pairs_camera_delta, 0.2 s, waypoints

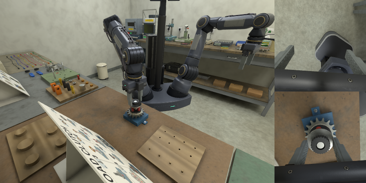R -10 46 639, 1 87 50, 76 -33 56, 52. L 623 -153 745, 2 87 49, -79 31 -52, 110. Base. Camera 464, -1 -87 -49

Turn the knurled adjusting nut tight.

R: position x=+0 y=+0 z=-1 rotation rx=+0.0 ry=-1.3 rz=-0.7 | base forward=+0 left=+0 turn_left=+0.0
